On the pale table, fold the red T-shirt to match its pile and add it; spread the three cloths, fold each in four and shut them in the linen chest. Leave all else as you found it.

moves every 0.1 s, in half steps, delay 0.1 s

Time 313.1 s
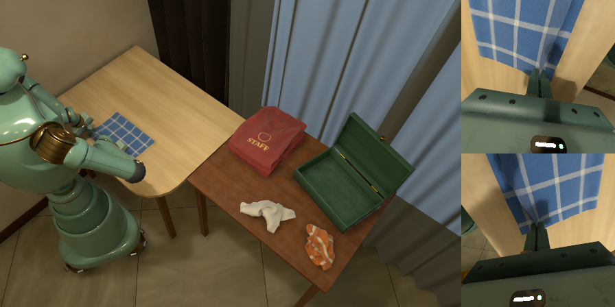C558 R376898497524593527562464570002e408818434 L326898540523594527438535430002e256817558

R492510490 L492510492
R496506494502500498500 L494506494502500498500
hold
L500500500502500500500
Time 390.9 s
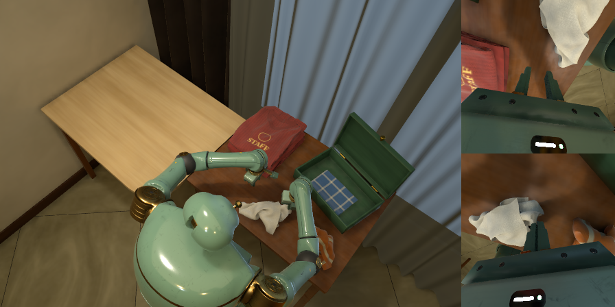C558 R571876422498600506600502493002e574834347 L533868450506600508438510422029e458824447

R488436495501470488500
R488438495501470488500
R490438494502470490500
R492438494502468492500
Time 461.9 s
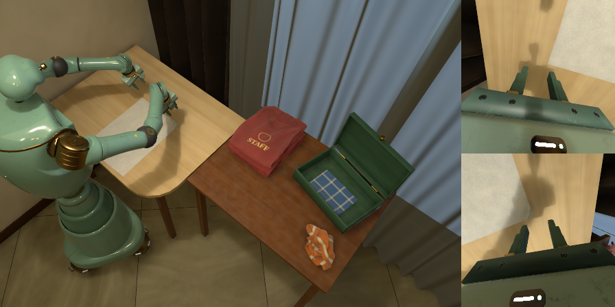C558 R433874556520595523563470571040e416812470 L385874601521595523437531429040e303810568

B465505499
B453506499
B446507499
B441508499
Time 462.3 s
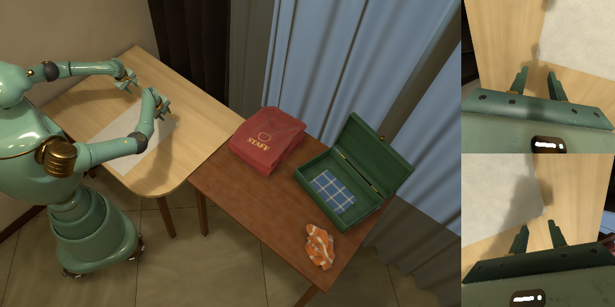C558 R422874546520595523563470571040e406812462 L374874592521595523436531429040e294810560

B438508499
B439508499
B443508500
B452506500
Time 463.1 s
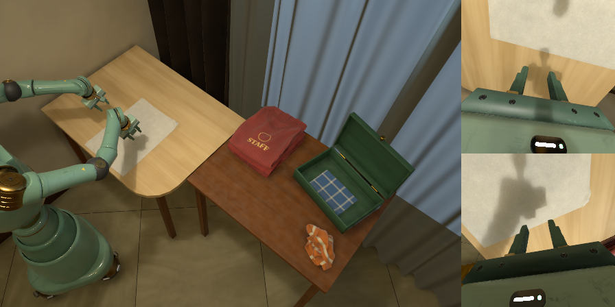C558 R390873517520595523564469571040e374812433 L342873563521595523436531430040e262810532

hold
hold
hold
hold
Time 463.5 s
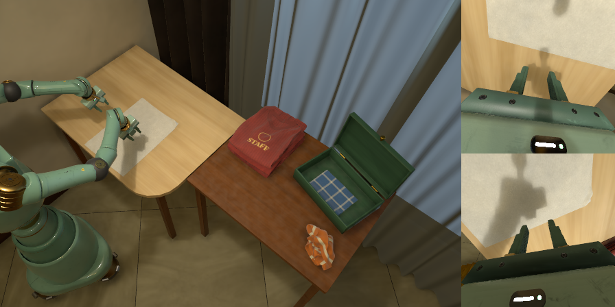C558 R390874517520595523564470571040e373812433 L342874563521595523436531430040e262810531

hold
R489500484502500498503 L489500482502500498503
R476498463504500496506 L476498461504500496506
R463500442508500494500 L461500436506500494500
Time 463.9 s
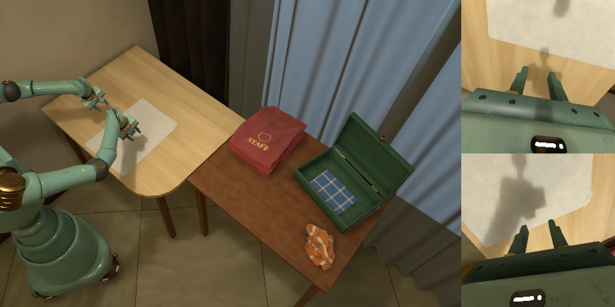C558 R388874515521595524563468571046e376814428 L341874560522595524437532430046e257811533

R455504428510500494505 L452504420508500494505
R452508424510500492500 L450510416510500492500
R453510426510500492504 L452510420510500492504
R455514434508500492500 L457514428510498492500
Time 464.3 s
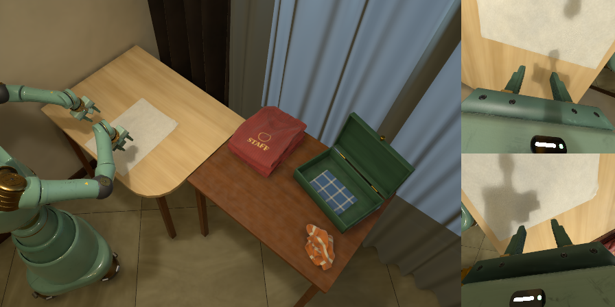C558 R379875500527591531561459568055e380820411 L331875544528591530439541432055e243817533

R459516438508500492504 L459516432510498492505
R463518446510500492500 L463518442510500492500
R468520451510500492505 L468520447510500494504
R472520459510500492500 L472520455508500494500
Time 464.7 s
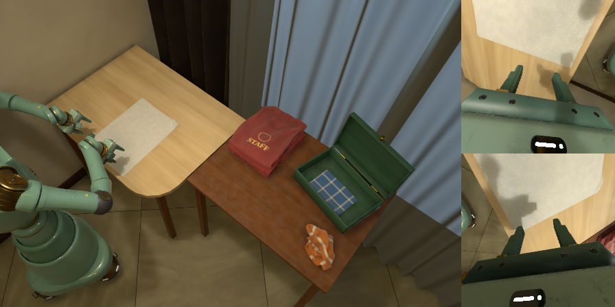C558 R370878487532587537558451565064e379825399 L322878531533587537442550435064e234823529

R476520467510500492500 L476522463510500492500
R481524473512500489500 L481524471512500489500
R485526479513500487500 L485526479513500487500
R487530483515500485500 L487530485515500487500
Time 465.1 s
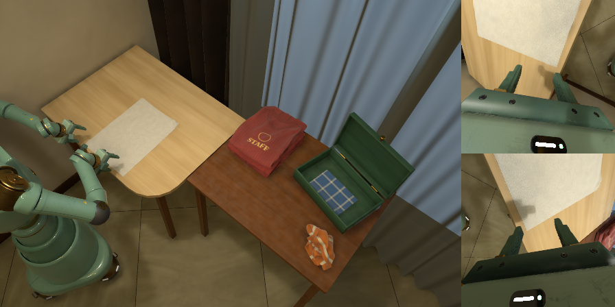C558 R365883481539581544554441560064e376829392 L318883523539581544446559439064e229828525

R489534486515500485503 L487534487517500485503
R492540490517500485500e481516487 L491540488517500483500e491518478
R494542494517500485500e482516493 L494542492517500485500
R496536496513500487500 L496534496513500487500
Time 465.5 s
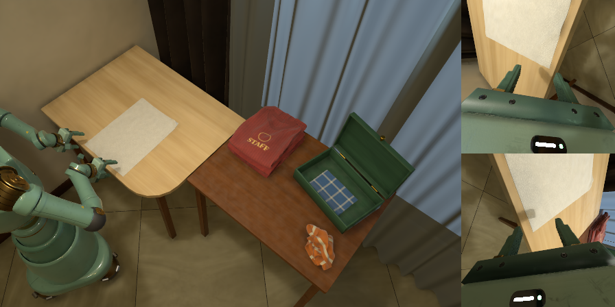C558 R364890478546572552548431554067e373832389 L316890521546572552453570446067e227831521

R498524498510500492500 L498522498510500492500
R498512498 L498512500
L500504500
hold
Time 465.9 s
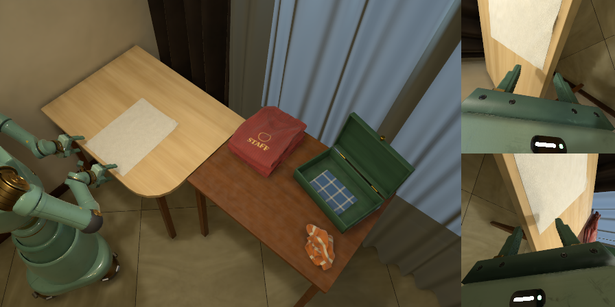C558 R363896478551564557543424548067e370835389 L315896520551564557457577452067e227833518

hold
R504506496 L504504498
R508512492 L506512494500500500503
R511520487 L510520492
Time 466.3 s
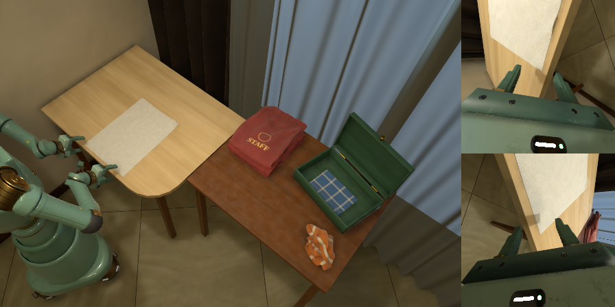C558 R364897477551565557543424548067e370834388 L316897520551564557457576452069e227834518

R515526483500500500504 L514524491
R515526483 L514524491
R513522487500500500503 L510524494
R510520494 L508520496
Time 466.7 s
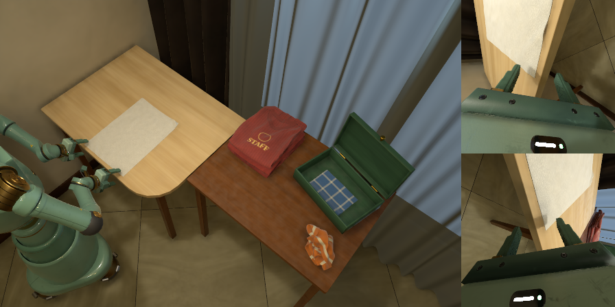C558 R367902474551565557543424548072e370834387 L318902519551564557457577452070e231836515

R506518500 L506518502500502500503
R510516510 L508516508
R517512519 L511512512
R517508519 L511506512
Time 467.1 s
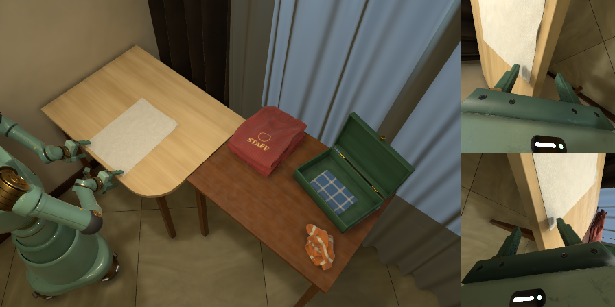C558 R369906475551565557543424548072e370835388 L320906519551564557457577452073e233837514

R513504515 L506504510
hold
hold
R500498500 L500498500
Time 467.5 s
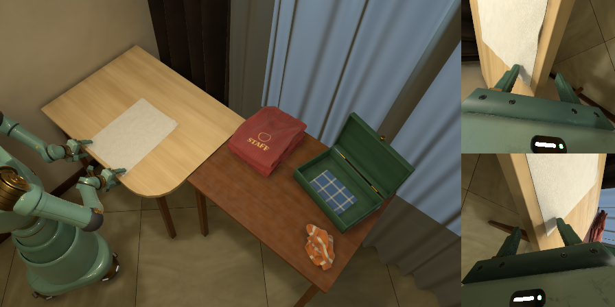C558 R371907478551565557543424548072e370834390 L322907521551564557457576452073e235837514

hold
R500500500 L500500500
R500502500 L500502500
R500506498 L500504498
R500506498 L500506498
R498506500 L500506500
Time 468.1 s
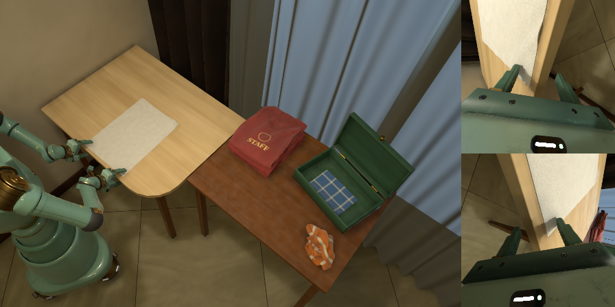C558 R371908478551565557543424548072e369835391 L322907521551564557457576452073e235837514

R498504500 L500504500
hold
hold
hold
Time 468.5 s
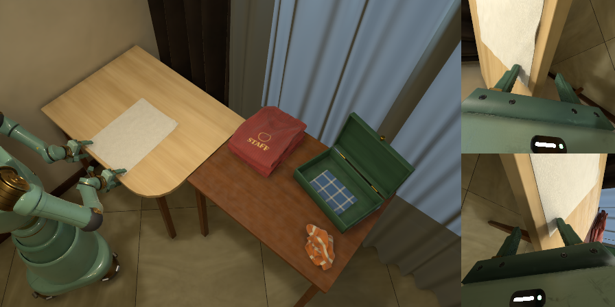C558 R371908478551564557543423548072e369835391 L322908521551564557457577452073e235837513

hold
hold
L500500498
hold
hold
hold
L500502500
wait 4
R498500496 L498502498
R494500492e504496500 L494502494
R491500488 L490502490
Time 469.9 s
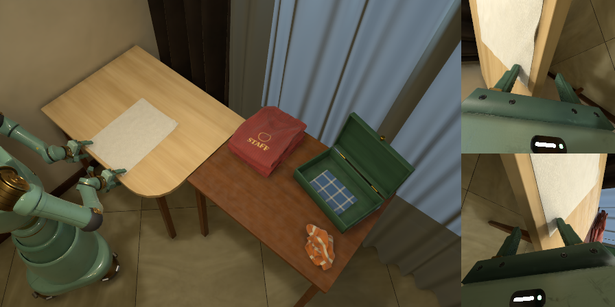C558 R371908478551564557543424548072e369835391 L322908521551564557457577452073e235837513

R489500486500500500500 L487502487
R485500483 L487502485
R485500483 L487502485e494502500
R485500485 L487502487e494500500
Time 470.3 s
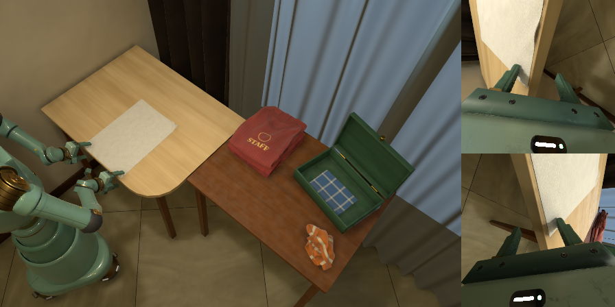C558 R368908474551564557543423548072e369835388 L319908518551564557457577453073e233838512

R485500485 L487502487e492502498
R485500483 L485502487e492502494
R487500483 L485502487e492502494
R489500486 L489502488e494502496
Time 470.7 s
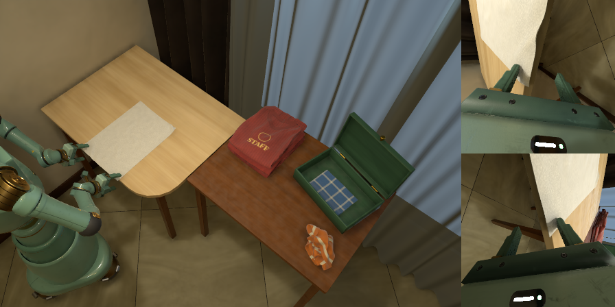C558 R365908471551564557543423548072e368835386 L317908516551564557457577453073e232838512

R492500492 L492502490
R496500496
hold
hold
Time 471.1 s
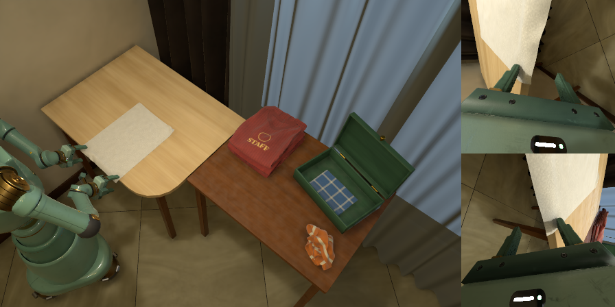C558 R364908469551564557543423548072e368836385 L316908514551564557457577453073e231838511

R504496504502500498496 L502496504500498498494
R506492508504500496485 L504492508502498498484
R511488512506500496500 L509486514504500496500
R513488515506500496489 L511490518506500496488
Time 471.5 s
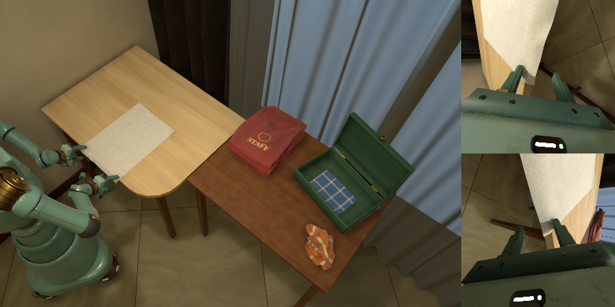C558 R365907470552562559541422546057e368836385 L316907515552562558459578453058e231838512

R515486517506500494500 L515488519506500494500
R513490513506500496486 L513490513506500494487
R506488506 L504488506
R498490498502500500489 L498490498500500500488
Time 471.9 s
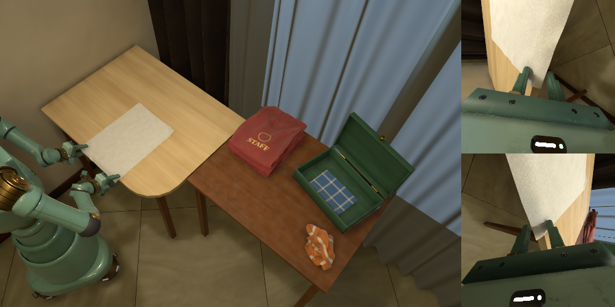C558 R367904473554558561538418543033e368836386 L319904518555558561462582457033e232838512

R494488496 L496488496
R494488494500500500490 L496488496500500500490
R496488494 L496488494
R496492494500500500495 L496492494500498500494
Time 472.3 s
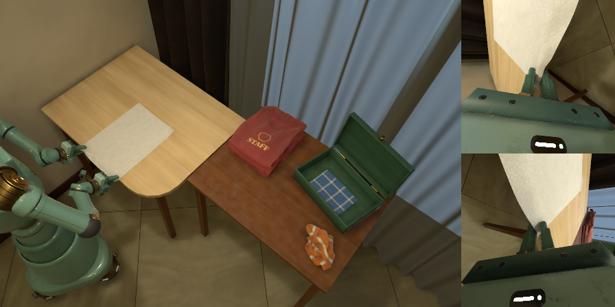C558 R366902472554557562538418543012e368835384 L318902517555557561462582457013e230838512

R496496494 L496496494
R496498494500500500497 L496498496500500500497
hold
R500500500498500500504 L498502498500500500504
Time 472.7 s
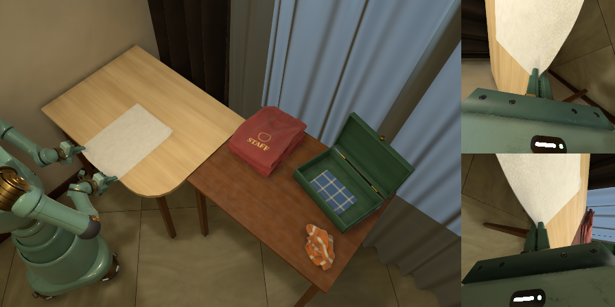C558 R366901471554557562538418542002e368835383 L317901517554557561462582457002e229838512

L498500498500500500495
R498500500500500500495
hold
hold
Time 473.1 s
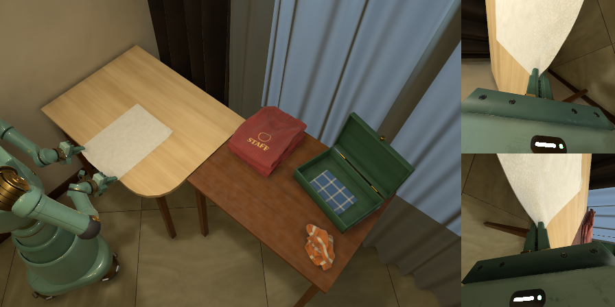C558 R365901471554558561538418543002e368835383 L317901516554557561462582457002e229838512

hold
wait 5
R498492502498500502500 L496496502496500504500
R494486506494500504500 L492488504492500506500
R492476510488500509500 L490476508488500509500e491482526
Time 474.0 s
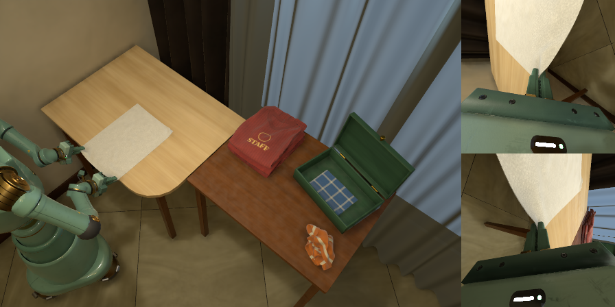C558 R365900472554559561539419544002e369835383 L316900517553559560461581456002e228837513

R491468514485500513500 L490468510487500513500
R493462514485500513500e519486515 L490464510485500515500
R497460512485500513500e519484517 L492460508485500515500
R498460508483500515500e521484517 L496460506483500517500
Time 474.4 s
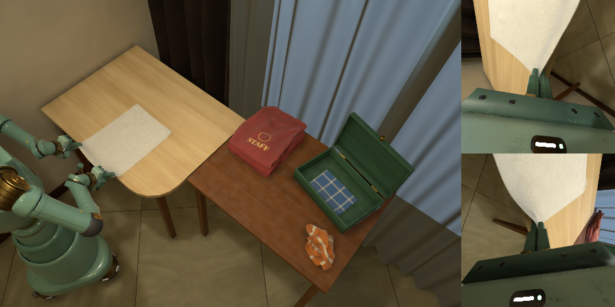C558 R363893475548569554546428552002e372832386 L314893518547570553454571448002e226832519

R502460508481500517500 L500460506481500517500
R506458510477500519500 L506456508479500519500
R508454510477502521500 L508454510477500521500
R508450510477502521500 L510452510475500521500
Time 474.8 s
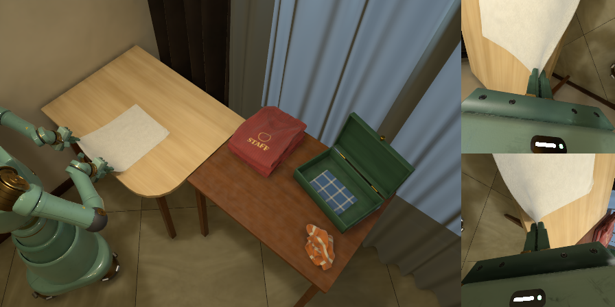C558 R364885476540581544553441561002e376829389 L314885520539581544446559440002e227829523

R509448512475500521500 L511450512475500521500
R509448512475500521500 L511448514477500521500e539464530
R509450512477500521500 L513448513477500521500
R511446512477500521500 L513444511477498521500
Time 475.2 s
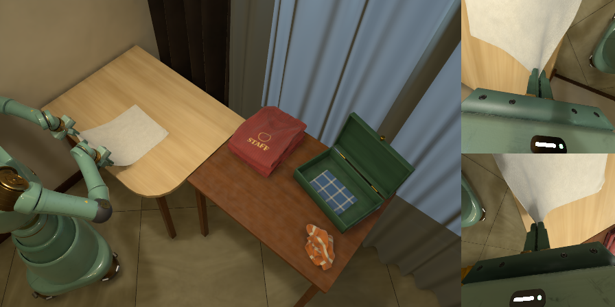C558 R366874478526592529561461569002e381824396 L316875522526592529438538431002e234823529

R511444514479500519500 L513444511479498519500
R511444514479500517500 L511444514481500519500
R511446512479500517500 L511446514481500517500
R508456510485502515500 L510456510485500513500
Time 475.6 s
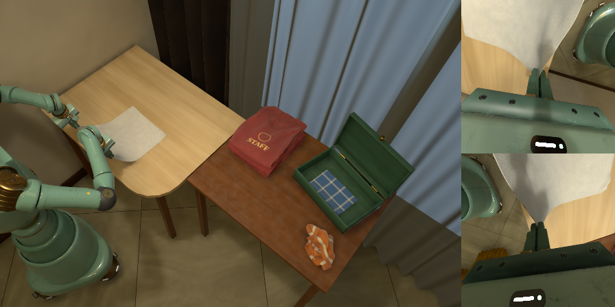C558 R368863481513598514565481574002e385816405 L319863525512598514434518427002e242815535

R506468506488502509500 L506468506488500511500
R502484502494500504500 L502484502
hold
R500498500
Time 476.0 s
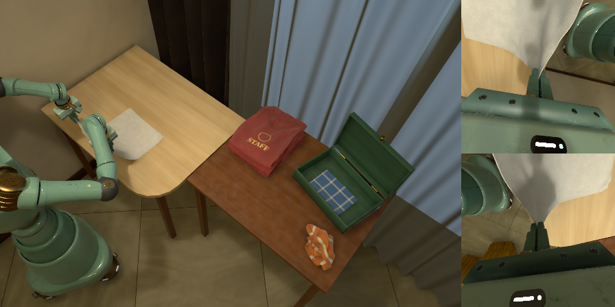C558 R369856482505600505566493575002e387810411 L321856526504600505434507426002e247809537

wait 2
R498500498
L498498498 B501500500
R496500496 L496498494 B502500500
R494500494 L494500494 B504500500
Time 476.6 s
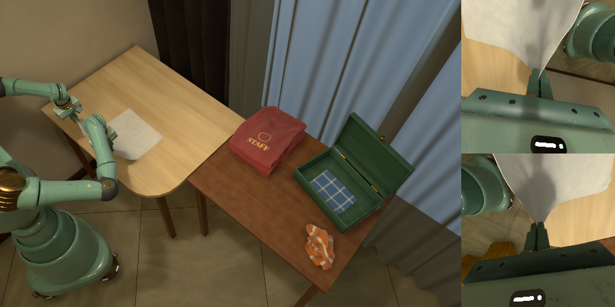C558 R369856482505600505566492575002e387810411 L320856526504600505434507426002e247809537

R492500490 L492500492 B506500500
R491498488 L492500490 B507500500
R489498488 L489500486 B507500500
R487500485 L487498485 B509500500
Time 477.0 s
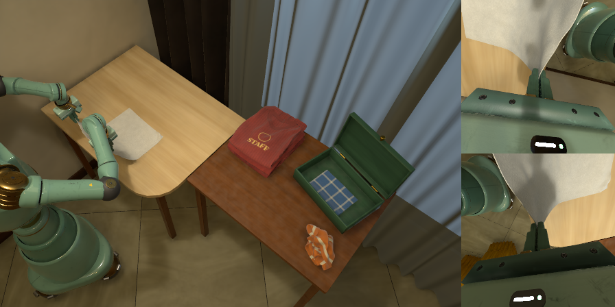C558 R369855483505600506566492575002e390810412 L321856526504600505434507426002e248809540

R485500483 L485498485 B510500500
R485500485 L485500485498500502500 B511500500
R483500483 L483500481 B512500500
R483498479 L481498479 B513500500
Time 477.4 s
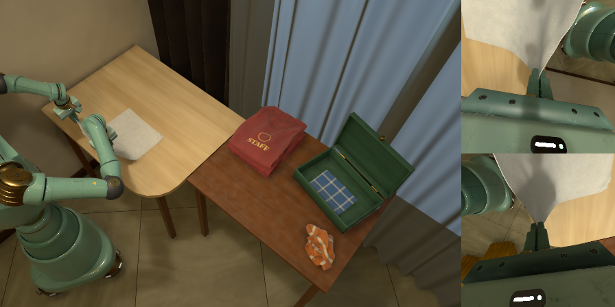C558 R369856482505600506566492575002e394810413 L320856526504600505434506426002e249809544

R483500479 L481500479 B514500500
R479500477 L481500477 B515500500
R479500477 L481500477 B515500500
R479498477 L479500477 B516500500
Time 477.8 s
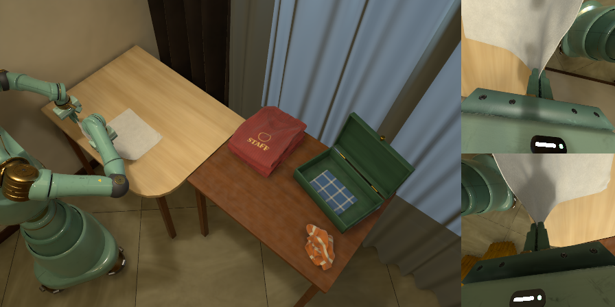C558 R369856482505600506566492575002e397810415 L320856526504600505434506425002e250808548

R479498475 L477498475e486506499 B516500500
R477500475 L477498475 B517500500
R477500475 L479500475 B517500500
R479500475 L479500475 B517500500
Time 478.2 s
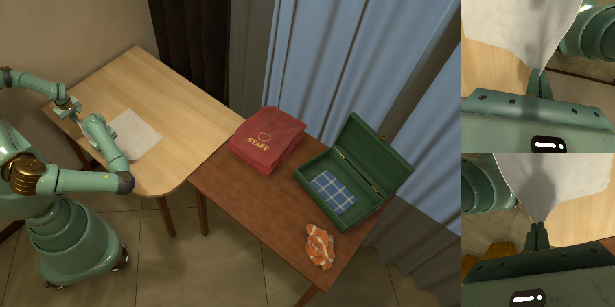C558 R369855482505600506566492575002e402810418 L320856526504600505434506426002e252809553

R477500473 L477500473 B517500500
R477498473 L477498473 B517500500
R479498475e498506492 L479500475 B516500500
R479500475 L477500475 B517500500
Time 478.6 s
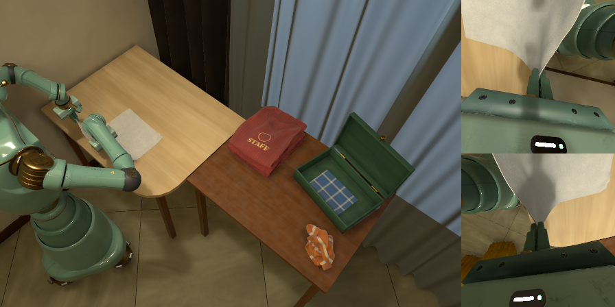C558 R369856483505600506566492575002e408810421 L321856526504600505434506426002e256809558

R479500477 L479500477 B516500500
R479500477 L481498477 B515500500
R479498477 L479498477 B515500500
R481500477 L481498479 B514500500
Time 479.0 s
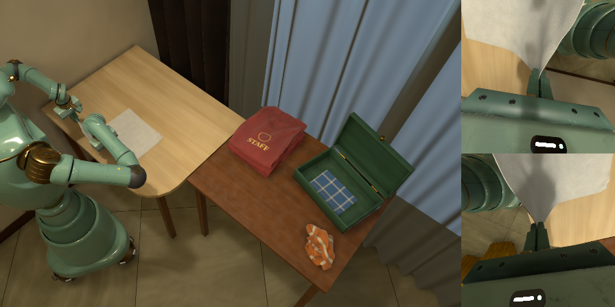C558 R370856483505600506566492575002e412811424 L321856526504600505434506426002e259809564

R483500481 L483500481 B513500500
R483500483 L483500481 B512500500
R483498483 L483500483 B511500500
R485498485 L485500485e494508496 B511500500
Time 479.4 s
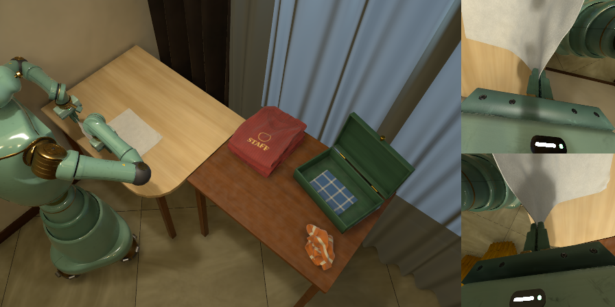C558 R369856483505600505566492575002e417811429 L321856526504600505434506426002e263809569

R487498487 L487498485 B510500500
R489500486 L489498486 B508500500
R491500488 L492500490 B506500500
R492500490 L492500490 B506500500
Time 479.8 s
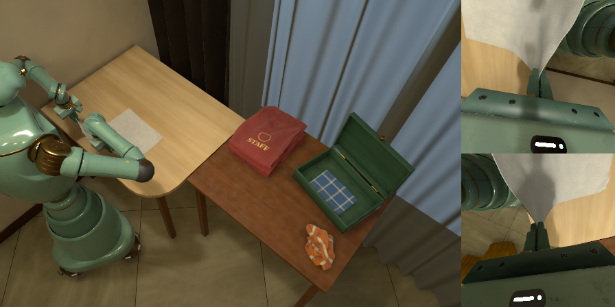C558 R370856483505600505566493575002e419811431 L321856527504600505433506426002e265810571

R494500494 L494498494 B505500500
R496500496 L496498496
B501500500
R498498496
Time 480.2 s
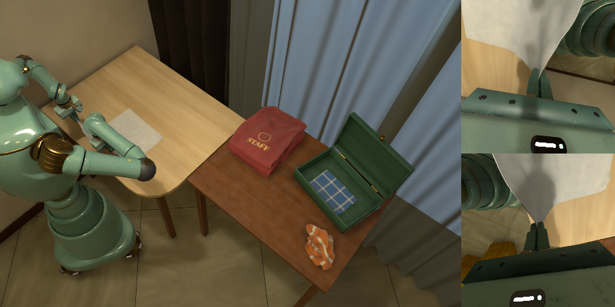C558 R370856483505600505566493575002e420811432 L321856527504600505434506425002e265810572

hold
hold
hold
R500500500 L500500500
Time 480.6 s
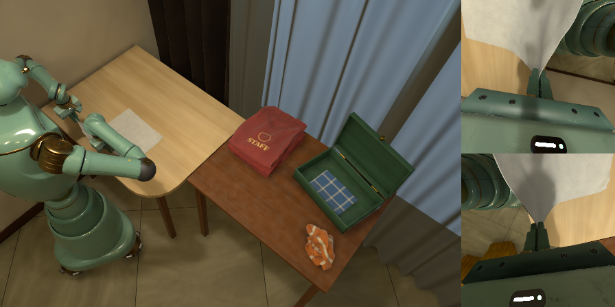C558 R370856483505600505566493575002e420811432 L321856527504600505434506426002e266810572

R506500508 L506500508
R515500517 L517500519
R527502531498500502500 L530502535
R536504540 L538504544498500502500
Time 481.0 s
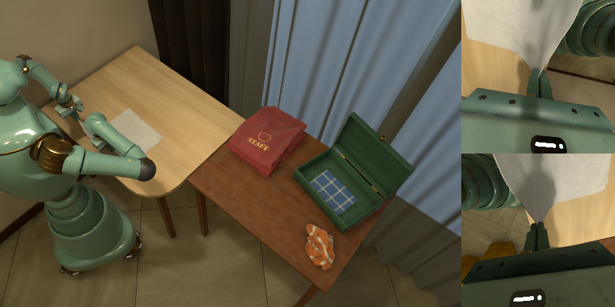C558 R371856485505600505566493575002e420811432 L322856529504600505434506426002e266810572

R540506546498500502500 L542506548
R542508548498500502500 L544508550498500500500
R542510548498500502500e493508512 L544508548498500500500e512508493
R542512548498500502500 L542510548498500500500
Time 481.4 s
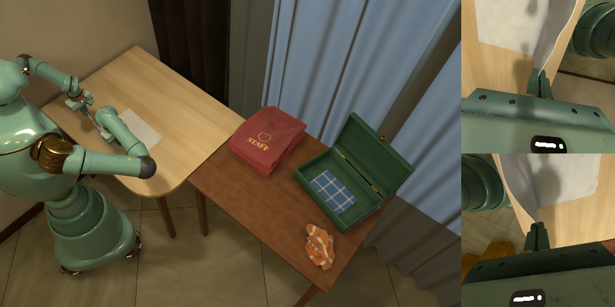C558 R380857494503600503566496575002e420810435 L332857539502600503433504425002e268809573

R542516550 L544516552
R546522552500500502500 L547522554498500500500
R547528554 L547528554498500502500
R549532554498500502500 L546534552
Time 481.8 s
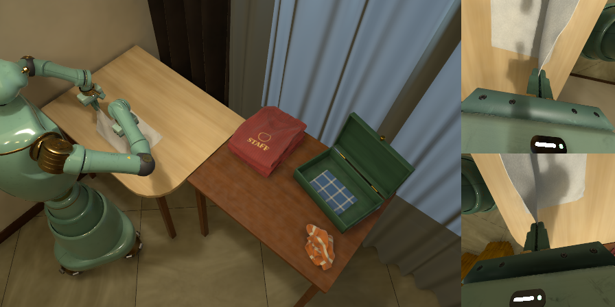C558 R391862507501600501566499575002e417813440 L343862552501600501433501425002e274812570

R544536550 L544536550500500500500
R538538544500500500500 L540538544498500500500
R534544540500500500500 L536544540498500502500
R532548537498500502500 L532548537498500502500
